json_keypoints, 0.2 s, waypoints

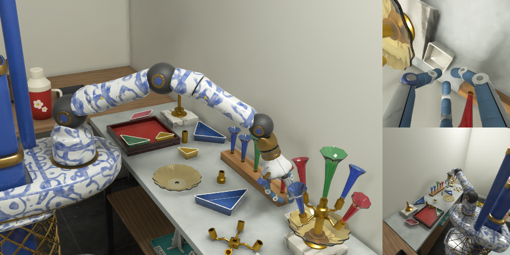R 572 -488 85, 29 -30 -91, 15 95 -26, 20, tips 0 -18 146, 16 9 147, -16 9 146. Base. Camera -284 -1325 893, 46 77 -45, 87 -50 3
{"arm": {"points": [537.4, -451.8, 194.0, 569.1, -506.7, 90.1, 575.0, -468.4, 79.5], "thumb": [0.0, -17.6, 146.4], "index": [15.9, 9.0, 146.7], "middle": [-15.9, 9.3, 146.3]}, "base": [0.0, 0.0, 0.000]}

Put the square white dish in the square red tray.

{"arm": {"points": [552.7, -462.2, 179.4, 584.3, -518.1, 76.0, 591.9, -479.8, 65.5], "index": [16.1, 9.3, 146.0], "middle": [-16.0, 9.3, 146.2]}, "base": [-0.2, -0.1, 0.000]}
